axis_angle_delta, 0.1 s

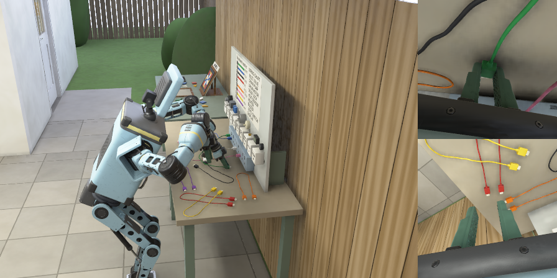R 405 -322 252, 20 -6 -98, 30 95 1, 30. L 562 33 18, 49 -10 -87, 22 98 1, 19. Base. Camera 134 -2100 1160, 14 90 -41, 99 -15 0

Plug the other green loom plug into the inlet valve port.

right position: 0.0 0.0 0.0
left position: -0.2 0.2 2.2; rotation: 0.00 0.00 1.00 0.5; gripper: 0.0
base: 0.0 0.0 0.0
